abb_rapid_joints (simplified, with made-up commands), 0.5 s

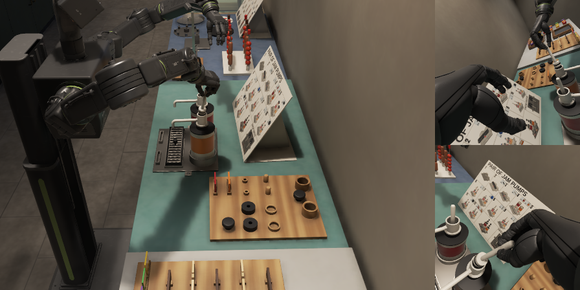R joints 134 36 -119 121 94 -35 65, 443 2 286, -10 29 -95, 87 49 5, 2, tips 12 30 104, 20 45 105, 5 43 106, -8 36 47, -18 35 42. L joints 84 75 -60 93 133 -75 -34, 477 297 335, 0 -39 -92, -51 79 -34, 54, tips 13 -6 105, 20 -73 105, 6 -73 105, -8 -34 55, -18 -33 50. Torso joints 680. Base. Camera 475 -1217 957, 0 81 -58, 100 -1 -1
T_ROB_R: MoveAbsJ [134.4,35.8,-119.0,121.5,94.2,-34.9,64.6], v10, fine, tool0;
T_ROB_R: g_MoveTo 1.5;
T_ROB_R: Set_thumb [12.4,30.0,104.0];
T_ROB_R: Set_index [19.5,45.3,105.2];
T_ROB_R: Set_middle [4.8,43.0,105.6];
T_ROB_R: Set_ring [-8.3,35.7,47.1];
T_ROB_R: Set_little [-18.4,34.9,42.5];
T_ROB_L: MoveAbsJ [83.9,75.1,-59.8,93.2,132.9,-74.8,-34.0], v10, fine, tool0;
T_ROB_L: g_MoveTo 54.2;
T_ROB_L: Set_thumb [12.6,-6.1,104.5];
T_ROB_L: Set_index [20.3,-72.9,105.2];
T_ROB_L: Set_middle [5.6,-72.8,104.8];
T_ROB_L: Set_ring [-8.3,-33.8,55.5];
T_ROB_L: Set_little [-18.1,-33.1,49.6];
Set_torso [680.5];
Set_base [0.0,0.0,0.0];

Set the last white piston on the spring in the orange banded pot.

T_ROB_R: MoveAbsJ [137.2,31.3,-120.1,122.7,88.6,-37.6,70.3], v40, fine, tool0;
T_ROB_R: g_MoveTo 0.0;
T_ROB_R: Set_thumb [12.5,36.7,102.0];
T_ROB_R: Set_index [18.7,39.4,103.0];
T_ROB_R: Set_middle [4.7,39.9,104.2];
T_ROB_R: Set_ring [-8.4,35.8,47.0];
T_ROB_R: Set_little [-18.1,35.0,42.4];
T_ROB_L: MoveAbsJ [83.9,75.2,-59.8,93.2,133.0,-74.8,-34.1], v10, fine, tool0;
T_ROB_L: g_MoveTo 54.4;
T_ROB_L: Set_thumb [12.6,-6.3,104.5];
T_ROB_L: Set_index [20.3,-73.1,105.2];
T_ROB_L: Set_middle [5.6,-72.9,104.9];
T_ROB_L: Set_ring [-8.5,-33.6,55.1];
T_ROB_L: Set_little [-17.9,-33.1,49.4];
Set_base [0.0,0.1,0.0];
